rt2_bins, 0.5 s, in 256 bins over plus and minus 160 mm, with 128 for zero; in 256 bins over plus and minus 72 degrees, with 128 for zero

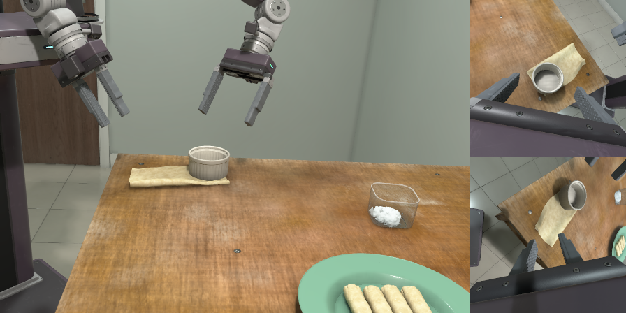R 323 110 124, 50 24 -83, 75 35 56, 44. L 462 306 127, 8 -61 -79, -99 -13 0, 110. Camera 1138 -479 442, -59 72 -37, 75 65 7

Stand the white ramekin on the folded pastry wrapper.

1 128 128 128 128 128 128 154 128 128 128 128 128 128 0
